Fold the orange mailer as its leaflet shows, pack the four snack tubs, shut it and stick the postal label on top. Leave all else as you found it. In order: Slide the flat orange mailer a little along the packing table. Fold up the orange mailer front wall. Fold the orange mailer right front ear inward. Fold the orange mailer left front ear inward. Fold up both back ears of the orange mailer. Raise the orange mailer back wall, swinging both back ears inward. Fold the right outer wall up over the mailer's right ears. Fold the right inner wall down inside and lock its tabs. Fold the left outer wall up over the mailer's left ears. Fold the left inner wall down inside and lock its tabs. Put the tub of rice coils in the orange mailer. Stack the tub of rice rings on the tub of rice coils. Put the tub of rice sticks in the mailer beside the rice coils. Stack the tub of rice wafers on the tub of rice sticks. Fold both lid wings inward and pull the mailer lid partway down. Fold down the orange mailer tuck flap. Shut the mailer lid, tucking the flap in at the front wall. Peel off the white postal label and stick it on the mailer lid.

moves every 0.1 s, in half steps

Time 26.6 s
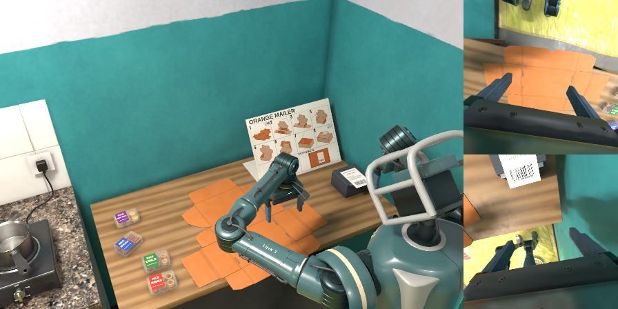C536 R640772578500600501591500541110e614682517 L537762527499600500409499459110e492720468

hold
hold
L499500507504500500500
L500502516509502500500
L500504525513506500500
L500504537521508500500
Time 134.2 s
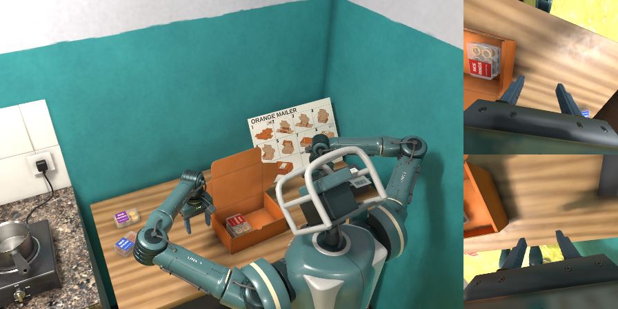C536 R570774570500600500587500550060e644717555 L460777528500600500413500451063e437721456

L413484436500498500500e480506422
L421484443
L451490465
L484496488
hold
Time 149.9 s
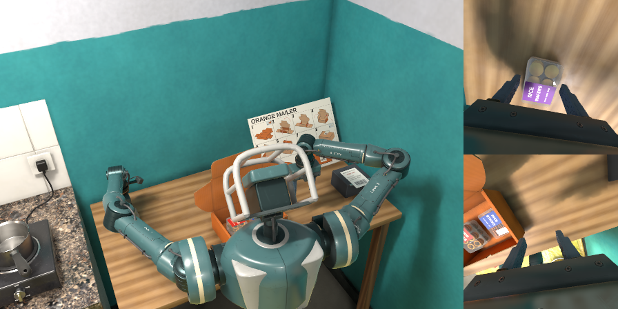C536 R558774571500600500597500526060e625717537 L385807577500600500544500410079e404738506

hold
L500500500
L500500500500500500497
hold
L500500500500500500497
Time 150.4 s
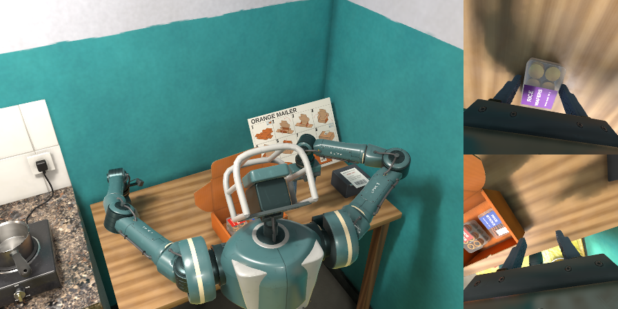C536 R558774571500600500597500526060e625717537 L385810577500600500544500410076e404739506

hold
L500500500500500500497
hold
L500500500500500500497
hold
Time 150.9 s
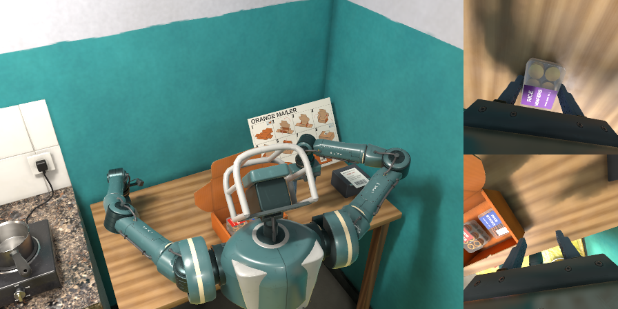C536 R558774571500600500597500526060e625717537 L385810577500600500544500410067e404739506

L500500500500500500497
hold
L500500500500500500497
hold
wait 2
L504456498
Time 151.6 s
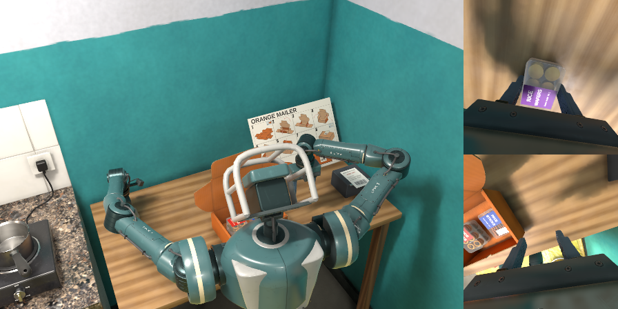C536 R558774571500600500597500526060e625717537 L385810577500600500544500410063e404739506

L511418492500504500500
L537420473500524500500e479442457
L564452454500542500500
L578472443500552500500
L584482441498554501500
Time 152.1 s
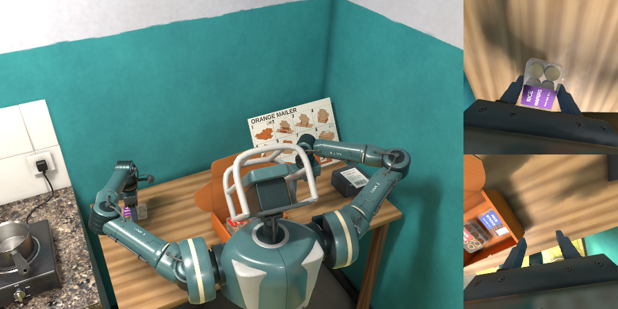C536 R558774571500600500597500526060e625717537 L397794568500600500519500402063e397727494

L586484440497554499500
L586486437499554498500
L585486438499552498500
L585486438499554498500e492488468
L586484440500554500500
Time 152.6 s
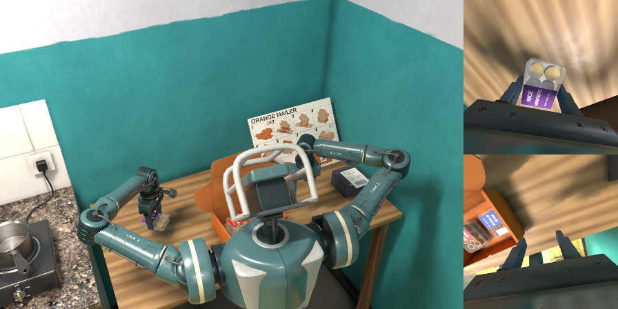C536 R558774571500600500597500526060e625717537 L422789550500600500465500406063e392724482

L586484440500554500500
L585486438497554499500
L586486440497552499500
L589486447499554498500e508482507
L593486454499556498500
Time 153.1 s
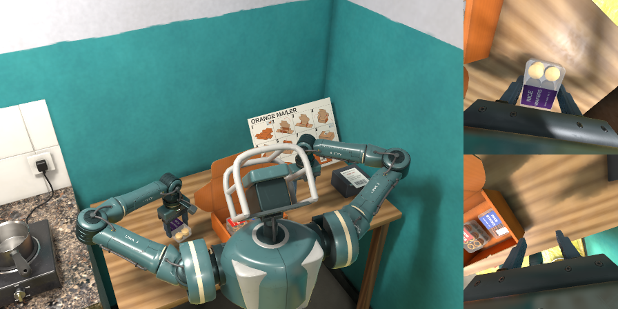C536 R558774571500600500597500526060e625717537 L442786535500600500427500431063e393721479

L598486471499546498500
L604490494500534500500
L602494520500518500500e558466585
L598496538499506498500e569468590
L594496551e572478586
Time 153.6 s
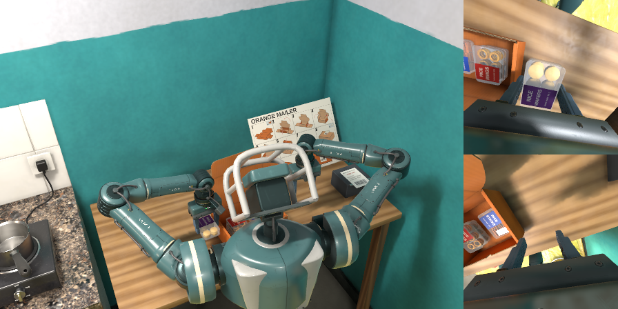C536 R558774571501600500597499526060e625717537 L471783536499600500412499453063e405713498

L590498556e575488580
L590500556e579496573
L591498558e582500567
L589500559e585504560
L589498559e586506553
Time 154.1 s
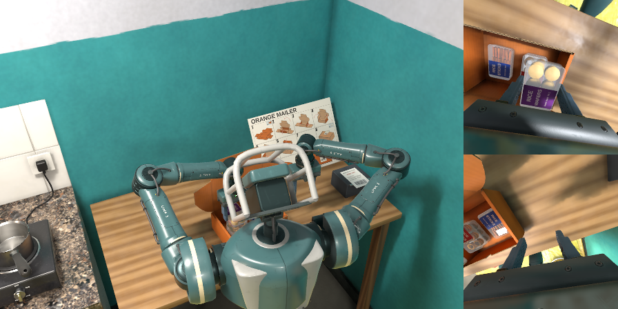C536 R558774571501600500597499526060e625717537 L496783551500600499412499453063e428711517

L588498557e588510548
L586502558e588514541
L583514555
L572528549
L545558532
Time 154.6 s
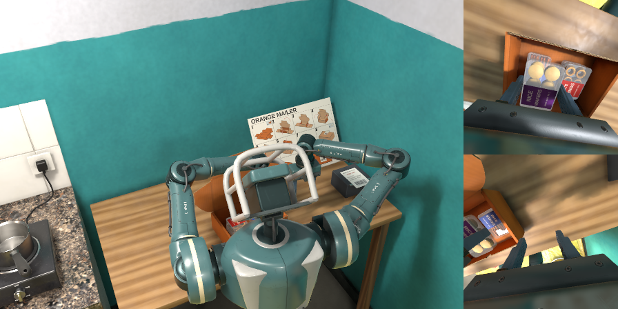C536 R558774571500600500597500526060e625717537 L518788564500600499412499453063e452717528

L515584515
L498576505
L498554501500500500509
L498526501
hold
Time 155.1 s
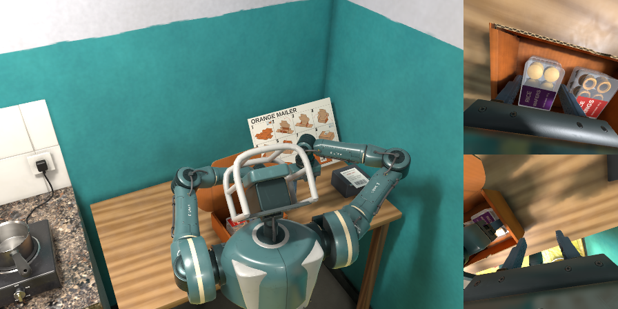C536 R558774571500600500597500526060e625717537 L519802565500600499412500453072e455726531

L498500501
L500500500
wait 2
L500456500
L496414497e491452484
L479408482500504500500e472446479
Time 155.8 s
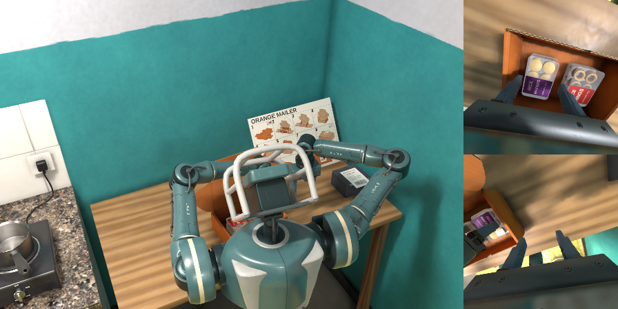C536 R558774571500600500597500526060e625717537 L518791564500600500412500453072e454721530

L460430465498508501497e449454473
L437454452500508500500e428462469
L426474440500508500497e414472463
L419482435500510500500e410478456
L419484435498510501500e413484449
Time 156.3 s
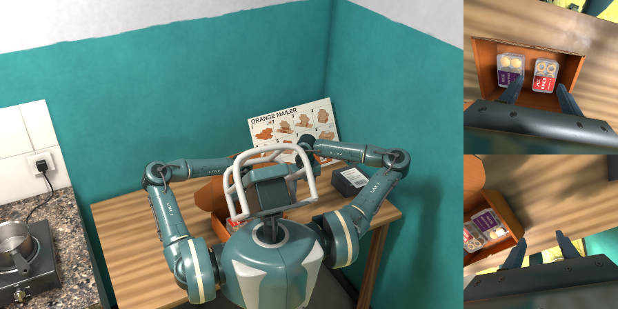C536 R558774571500600500597500526060e625717537 L499781550500600500408500461066e435711520

L418484433498510501500e415488444
L419484435498510501497e416492439
L419484435498512501500e421496434
L418484433498512501497
L418484433500510500500
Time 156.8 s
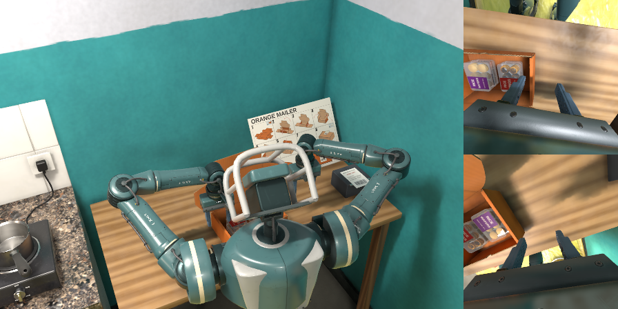C536 R558774571500600500597500526060e625717537 L477776532500600500404500470060e412710503

L423486437500508500500
L454492461498506501500
L483498486
hold
hold
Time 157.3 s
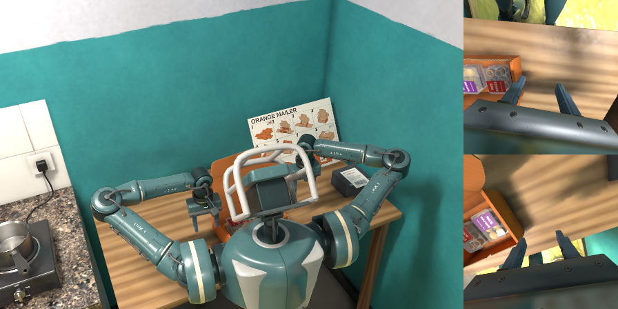C536 R558774571500600500597500526060e625717537 L469774526500600500403500474060e402712492

L500500500
hold
B498498502
B493493507
B486486514
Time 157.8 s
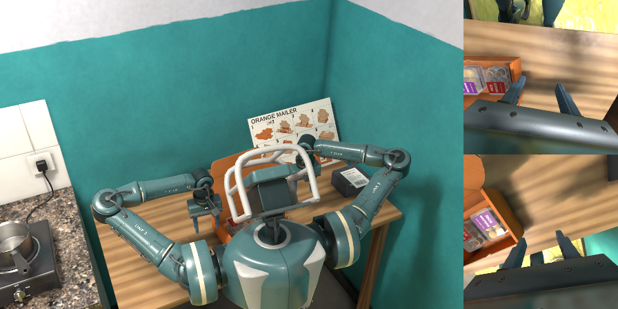C536 R559774570501600500596499527060e626717537 L470774524500600499404500472060e403712490

B479478522
B473473528
B469469532
B467466534
B466465535
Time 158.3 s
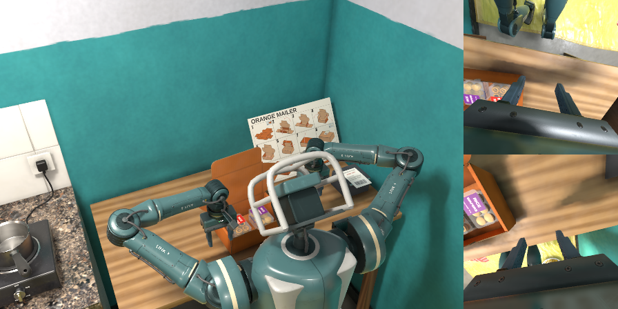C536 R566774563501600500592499538060e635717538 L483774507500600500408500462060e419712468

B468467534
B472471530
B476476525
B481482519
B489489512
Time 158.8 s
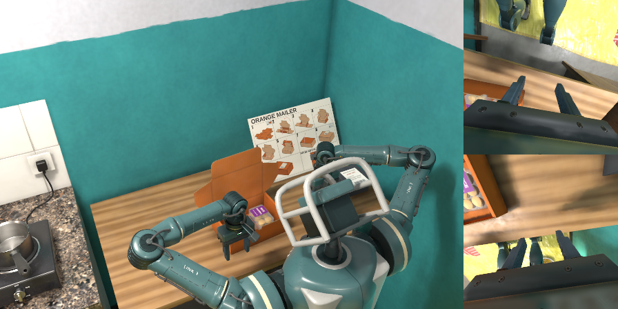C536 R573774558500600500588500547060e645717540 L496774494500600500412500453060e437712448

hold
hold
hold
hold
hold
hold
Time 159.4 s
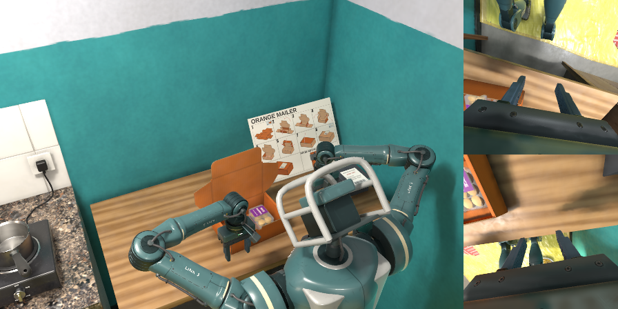C536 R573774558500600500588500547060e645717541 L496774494500600500412500453060e438712447

R496498505500504500497 L496498505500496500497
R478482521496528502500 L477484533498474496500
R459466541494552501496 L456470565499452494496
R449458553492562502500 L447464582498442492500
R447458554492564502500e439468513 L448462581498440492500e513488520
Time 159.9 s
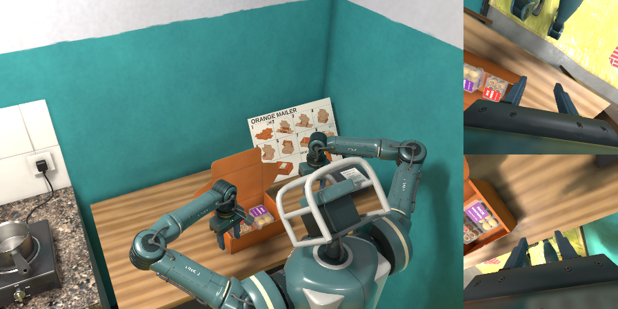C536 R565768566499600496599502517055e637713543 L488769506504600499430502429055e439712448

R447458554495564503500e437468509 L448462581499440494500e518484524
R447456554495564503495e436474508 L447462582499438494495e518488529
R448458551493564504500e436480508 L446462580498440492500e519492535
R449460553492564502500 L447462582498440492500e525490541
R448464556494564501500 L447462582499438494500
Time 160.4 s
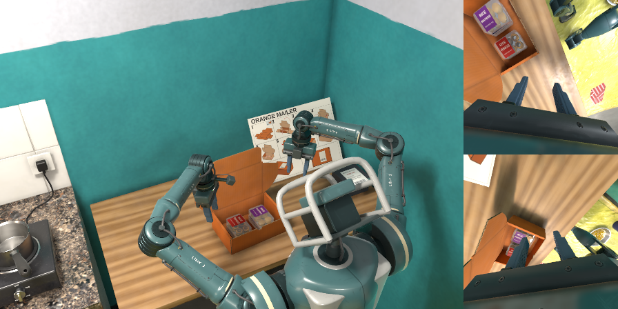C536 R551756581493599491590503457050e619706546 L474758529511599501481503402050e445709457

R448470560495564503495 L448466583499440494496
R450478564495566503500 L449470587499438494500
R453488564495562503495 L456480590499440494495
R460510552495550503500 L466500584499446494500
R467530536496534502494 L476522572500454496493
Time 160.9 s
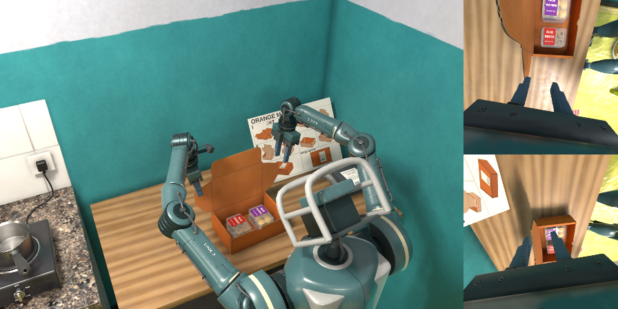C536 R538752596486599491553500415040e598709548 L462752552515599506536500407041e456711475

R478548519500518500500 L492546548499474498500
R488554502501506502466 L503560521500492500466
R496536497 L506542506
L503516501
hold
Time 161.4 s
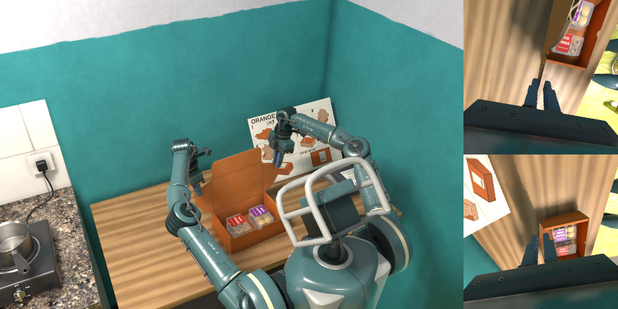C536 R535762598485598492546500411008e597713550 L462762558515599507546499411007e458717480

R500500500 L500500500
hold
hold
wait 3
L498500501
hold
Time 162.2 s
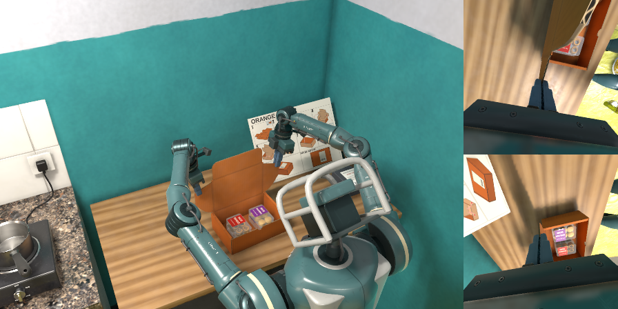C536 R535762598485598492546500411002e597713550 L462763558515599507546499411002e458717480

hold
hold
R502500492502516499500 L502500492501484502500
R504500482503532501500e534472491 L509500484503466501500e478474464
R507502471504546503500e550472491 L515500478503454501500
R509502466504556503500e557478492 L522502477505444502500
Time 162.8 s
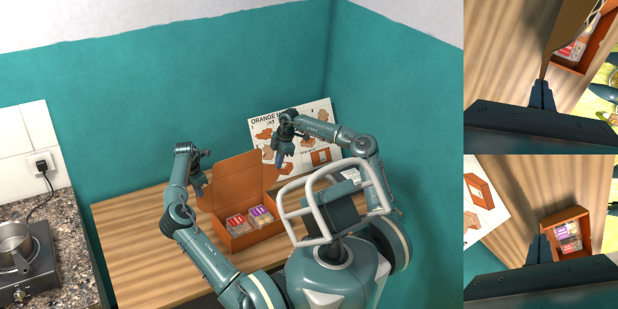C536 R536762595482598497526502403002e604709549 L464763555512598512564501423002e454713474

R505504463505562504500e555478488 L528504476507438501500
R503506460506564506500e551482488 L532504476509436500500
R499508457508564510500e545484487 L536506478512434500500
R498508458508564511500e537490489 L538508482513436500500
R495510457509564513500 L541512482515436499500
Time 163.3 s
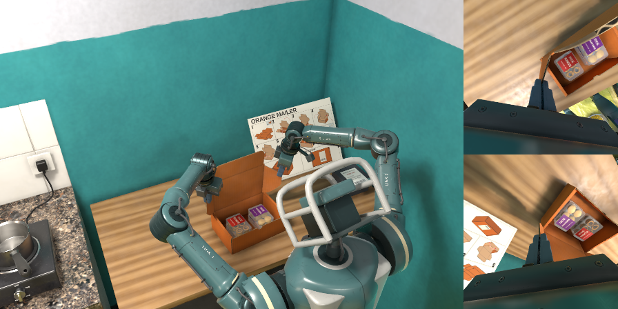C536 R537763584479596516467508406002e617705545 L472764548499596527596508473002e452702462

R491512459511564517500e517484486 L541514484518436499500
R490514460511562519500e510488490 L541516487520438498500e519472492
R487514464509558520500e502494495 L538516491520442496500e518482499
R484516467510556522500e495496498 L536518494524446494500e517488507
R487516468512554526500 L536520494527448495500e523488513
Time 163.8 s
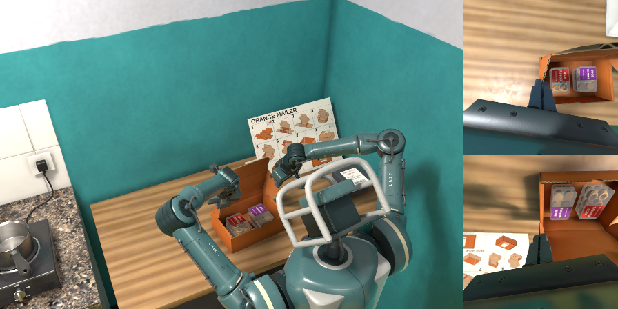C536 R534767574477589539421506439002e620702543 L482768545481589541595506530002e458694459

R488518470513544527500e485490497 L532522492527454495500e516494516
R493522474516534525500e490506508 L526526490529464498500e512500518
R501528477523522522500e493516513 L519532485530478504500e508506519
R507532480528508519500e500526516 L513536482530492513500e500516521
R511534483530500518500e498538522 L508540482529500516500
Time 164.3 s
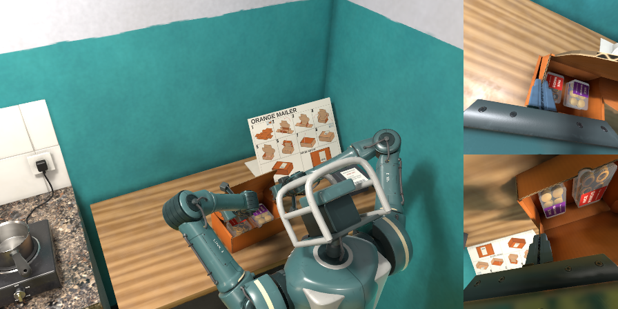C536 R534774567471574561408496462002e618704545 L488774541466573559584495554002e462694464

R510536485531498515500e490540524 L507542483528502519500
R510532490531494511500 L501540486524504519500
R510528492526492506500e488536520 L498534488518506520500
R504514495514494501500e496526514 L498522492508504511500
Re500510504
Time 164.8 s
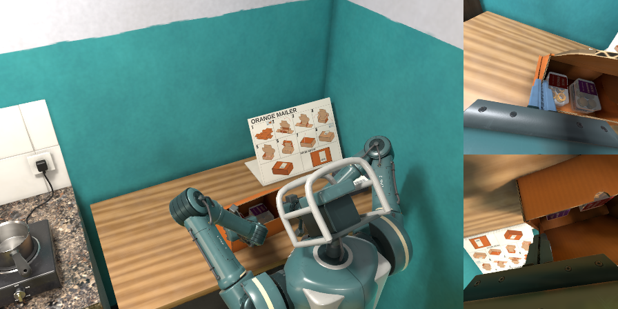C536 R536782564462553576410498456002e615714550 L489782538460553575587497548002e465699472

hold
R500500500
R500500500500500500511
R501498497
R503494494497500499515
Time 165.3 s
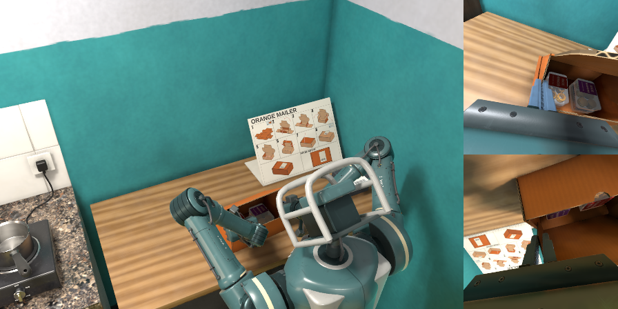C536 R536782564462552576410498456013e615714550 L490782538460552575588497548002e465699473

R515480478493504495500
R525468466485506494500e523466480
R528472476467496507500e590490476
R524482494449486523505 L495504498497498499500
R524486503440484533500e665574464
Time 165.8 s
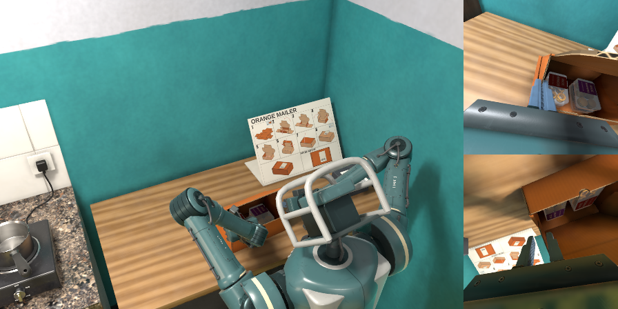C536 R542776559457567561412482456025e634713545 L490782538460552576588497548002e465699473

R522484506438484532503
R521484509437486530500e599572460
R518482508436486528500e568568470
R515484506435486527500e541558482
R512484505435486527505e522542490
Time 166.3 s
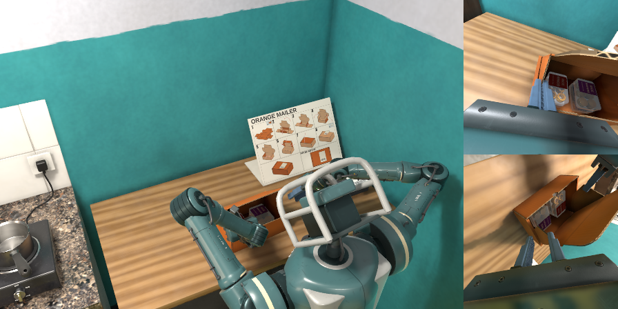C536 R547771560433572516427439468028e658732536 L490782538460552575588498548002e465699473

R508482502436486526500e504524500
R503478501435486527500
R496474497433484527500
R492474498435484527505
R490472499435486527500
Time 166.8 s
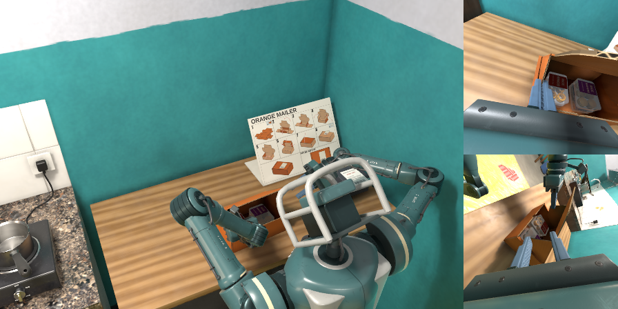C536 R548766561418547468449414506038e656738539 L490782538460552575588498548002e465699473

R490470499433486527503
R489472497433486527500
R485476494435486527497
R474478487450490521500
R463478479466494514491
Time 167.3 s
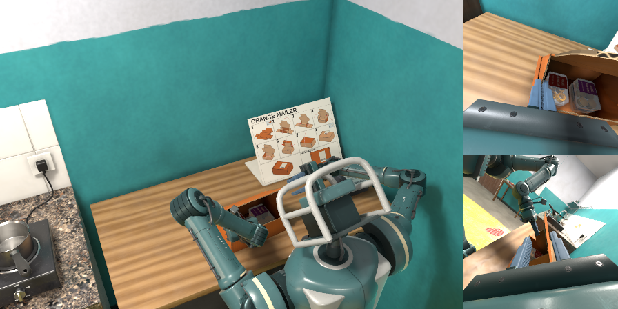C536 R545759561418498443466421552038e647746546 L490782538460552575588498548002e465699473

R453480469483498507500e478500514
R448488463495500503468
R465494474500500500500
R488498491
hold
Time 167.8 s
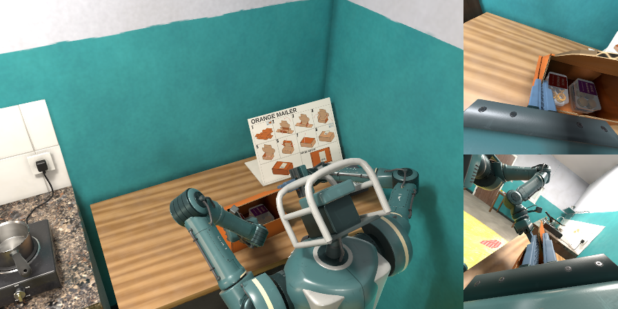C536 R534755554419488442469426559010e642746548 L490782538460552575588498548002e465699472

hold
R500502500
hold
hold
L497500499497498499511
L500496491496498497520
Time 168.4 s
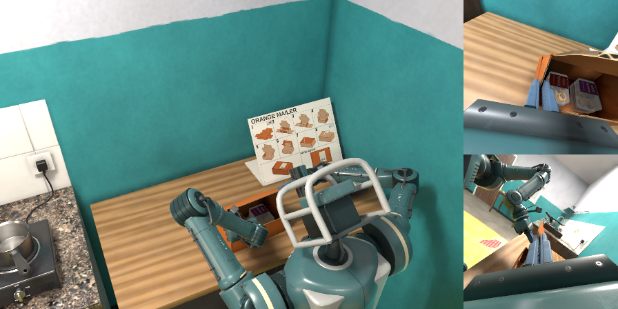C536 R534755554419488442469426559002e642746548 L489782537460553575588498548012e465699472

L507476471495500496500
L505460451487500493514
L480456447469498485500e468450404
R500502500500500500500 L453454451454498475509e447464374
R502510495515500507500 L453446464452512478500e443488379
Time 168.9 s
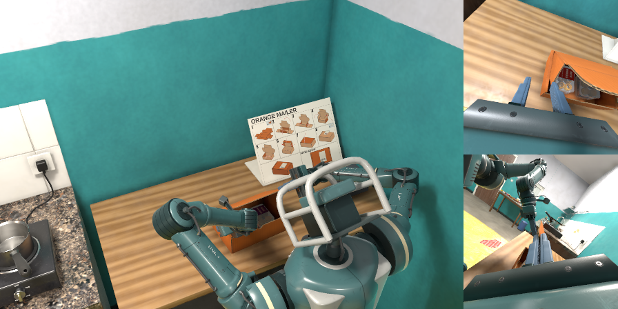C536 R534755554419488442470424558002e642745548 L484772525468574558587499549039e457691453

R505520488536500519500 L470440482455530488510e447518415
R508530486554500528500 L489436501460546501500e462526459
R507536487567500534500 L505436518466562512511
R506542490573500538500 L523448530471570518500
R504544495574500539500 L538466536473572517510
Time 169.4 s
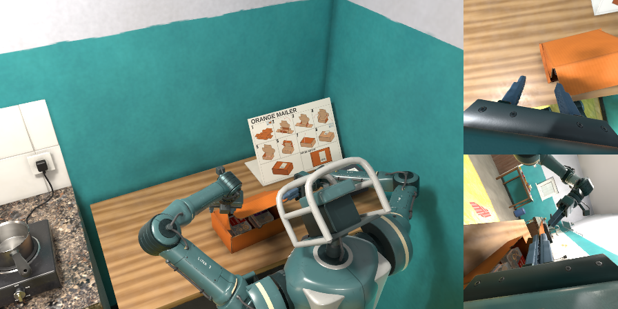C536 R536764550422498438496400508002e643749548 L485756529486590542599516498063e449694443

R502544499574500539500 L552488540473570517500
R499542503573500538500 L561506544474570519510
R497542506573500538500 L568516545474570519500
R496542509572500536500e502510499 L568518545475570516510e550514587
R493538513568500533500e502506499 L565522544475570516500e555518584
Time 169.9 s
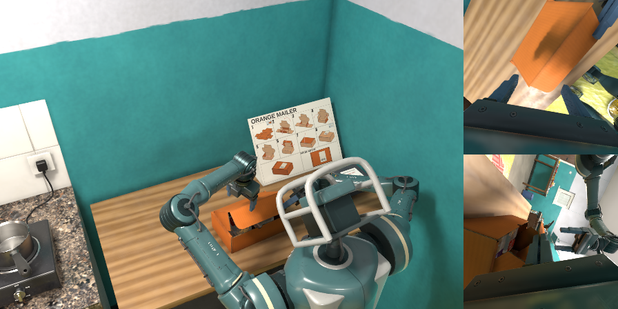C536 R535776551420511441529421446002e644754547 L502758541493597524573521435086e459697465

R493530515562500530500 L560528543475572516500e557526583
R495520512543500520500 L545540537482554512500
R498510505520500507500 L524556528490528508500
L509568520
L497574515501502502485
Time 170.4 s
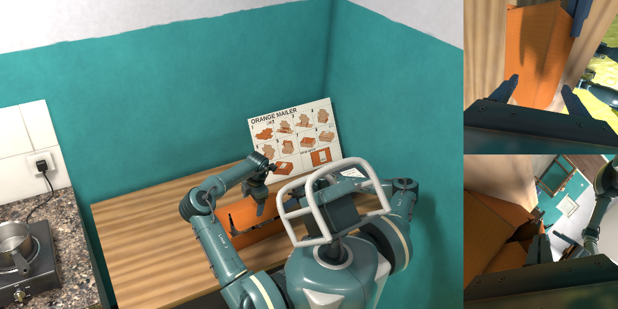C536 R534779553418514445538441429002e644756547 L510770548492599514546516413086e469705481

L496554509
L497524504
hold
R501500502504500498500
hold
hold
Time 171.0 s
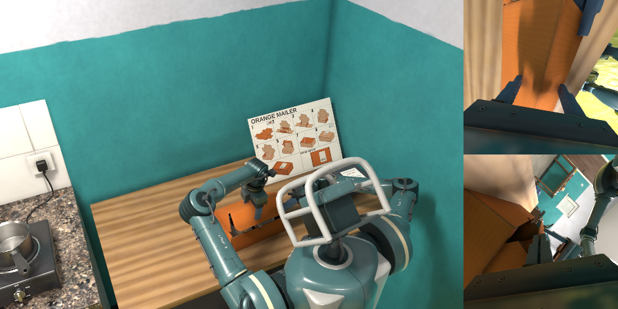C536 R535779553418514445537441429002e644756547 L509777549491598515545518413072e469708483

R503500501504500498510
R509496504504500498508
R522494511
R545490532
R560490556499502494500
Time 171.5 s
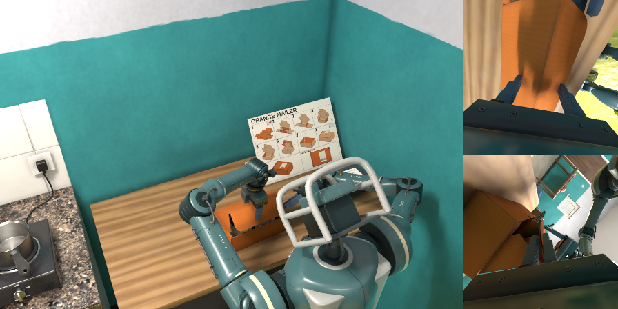C536 R542777558418516445537441428010e646754546 L510777549492599515545517413072e469708483

R540496578492514473500
R505506588485528451490
R479512591484536441500
R468516588484536438500e447452531
R453518580482536437500e420448537
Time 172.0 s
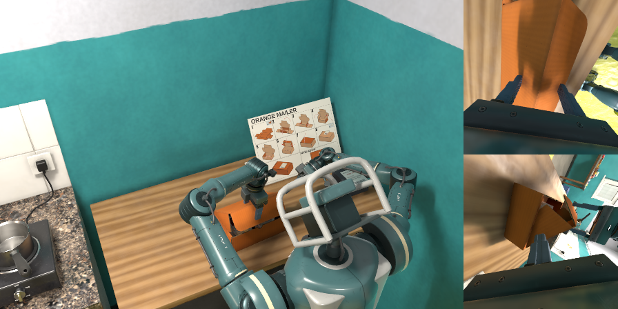C536 R541779582421549463485426435000e640746549 L510777549492599515545517413072e469708483

R439522572482538437500e399446537
R428528560482536437500
R420530550484536438500
R413530529487530448500
R411528508491522462500
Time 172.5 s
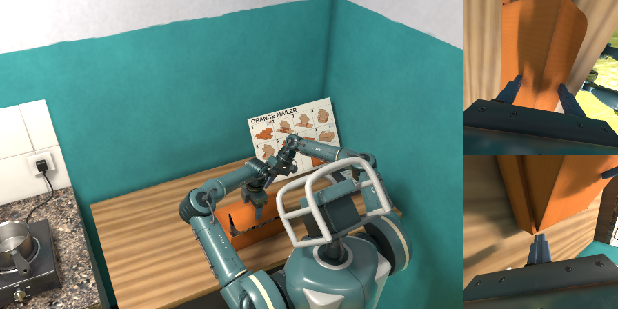C536 R520786595446580473432440459000e607735557 L510777549492599515545517413072e469708483

R410530481494512481500
R409530459499504494500
R411528450
R415524448
R433520452
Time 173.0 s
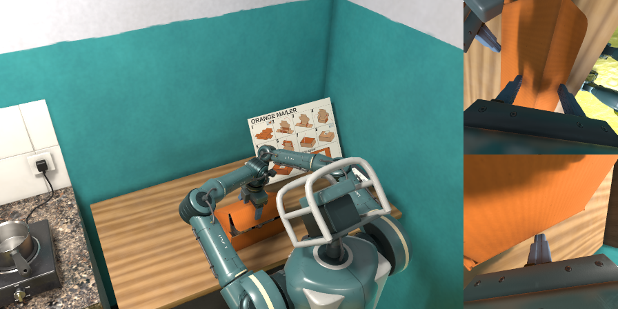C536 R497793584450582474427443462000e585737554 L510777549492599515545517413072e469708483

R457514459 L498502501502500499497
R480508477 L497506504505500502500
R492502490 L497510506510500506494
L496512509513500507500
L494512510513500507496
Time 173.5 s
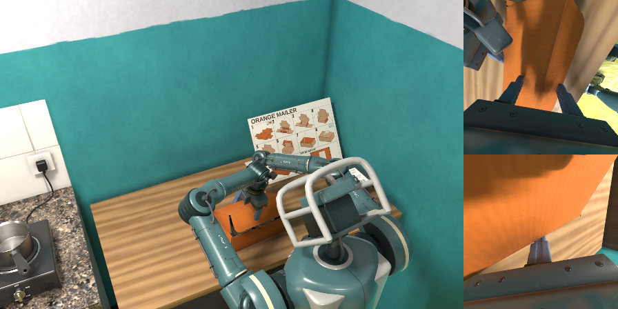C536 R493795580449582475427443462000e583738553 L509778550489597520545523414066e468708482

L494512510516498509500
R500502496 L496514509516500509500
L498514505516500509500
L500516500514500508500
L503514496510500506500
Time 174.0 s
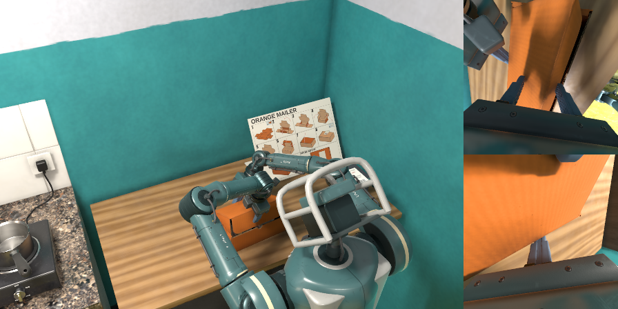C536 R493795580449582475427443462000e583738553 L509782550482593533543538418062e469705481

L503514494506500503497
L505514493
L505512493
L503508494500500500500
hold
